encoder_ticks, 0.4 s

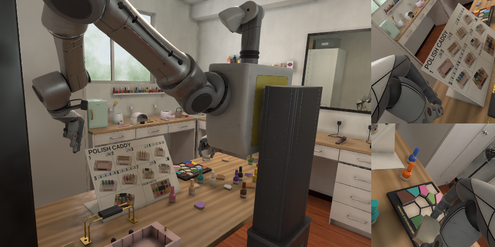R joints 64 84 -118 121 -19 -20 103, 476 -311 127, 1 2 -100, 86 52 2, 29, tips 13 18 134, 16 78 136, 7 48 68, -12 46 60. L joints 33 125 -53 134 133 -23 -40, 406 452 330, 2 -2 -100, -75 66 -3, 0, tips 17 -41 133, 20 -54 135, 7 -47 74, -11 -44 65. Torso joints 843. Base. Camera -407 760 579, 69 -70 -19, -71 -71 3
2777,3002,710,3422,1835,1819,3217,29,13,18,134,16,78,136,7,48,68,-12,46,60,2418,3469,1443,3575,3557,1791,1596,0,17,-41,133,20,-54,135,7,-47,74,-11,-44,65,843,0,0,2048

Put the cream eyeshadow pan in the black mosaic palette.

2789,2812,715,3409,1999,1523,3324,13,13,33,132,18,64,133,7,48,68,-12,46,60,2417,3468,1441,3576,3556,1793,1594,0,18,-45,133,19,-56,135,7,-47,74,-11,-44,65,844,0,0,2048
